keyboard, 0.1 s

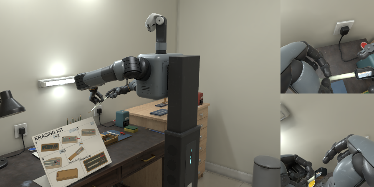R -231 412 2055, -66 46 -59, -63 9 77, 25, tips 17 18 123, 26 75 125, 6 44 75, -13 40 67. L -284 450 2006, 63 74 22, 71 -43 -56, 0, tips 16 -37 108, 24 -52 110, 6 -45 64, -14 -43 56. Base. Camera 696, 0 19 98, 100 0 0

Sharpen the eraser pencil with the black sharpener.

R> r1 e2 l5
